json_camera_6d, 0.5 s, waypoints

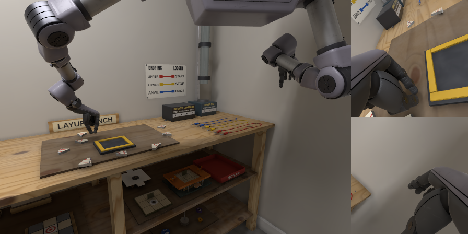R 552 -179 948, 18 88 43, 65 -44 62, 96, tips 15 -12 123, 26 105 124, 5 106 125, -16 106 122, -40 102 103. L -391 66 890, 2 97 25, -56 22 -80, 0, tips 15 -38 124, 21 -53 126, 5 -44 74, -11 -40 66, -27 -38 60. Base. Camera 338, 0 -97 -23
{"right": {"position": [0.552, -0.179, 0.948], "rotation": [-0.737, -0.165, 0.656, 0.651, -0.437, 0.621], "gripper": 0.096, "thumb": [0.015, -0.012, 0.123], "index": [0.026, 0.105, 0.124], "middle": [0.005, 0.106, 0.125], "ring": [-0.016, 0.106, 0.122], "little": [-0.040, 0.102, 0.103]}, "left": {"position": [-0.391, 0.066, 0.890], "rotation": [0.831, 0.120, -0.543, -0.556, 0.219, -0.802], "gripper": 0.000, "thumb": [0.015, -0.038, 0.124], "index": [0.021, -0.053, 0.126], "middle": [0.005, -0.044, 0.074], "ring": [-0.011, -0.040, 0.066], "little": [-0.027, -0.038, 0.060]}, "base": [0.000, 0.000, 0.000]}

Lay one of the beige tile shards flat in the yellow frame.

{"right": {"position": [0.552, -0.179, 0.949], "rotation": [-0.737, -0.165, 0.656, 0.651, -0.437, 0.621], "gripper": 0.096, "thumb": [0.015, -0.012, 0.123], "index": [0.026, 0.105, 0.124], "middle": [0.005, 0.106, 0.125], "ring": [-0.016, 0.106, 0.122], "little": [-0.040, 0.102, 0.103]}, "left": {"position": [-0.450, 0.077, 0.903], "rotation": [0.856, 0.110, -0.505, -0.516, 0.225, -0.826], "gripper": 0.026, "thumb": [0.015, -0.017, 0.124], "index": [0.023, -0.076, 0.126], "middle": [0.005, -0.044, 0.074], "ring": [-0.011, -0.040, 0.066], "little": [-0.027, -0.038, 0.060]}, "base": [0.000, 0.000, 0.000]}
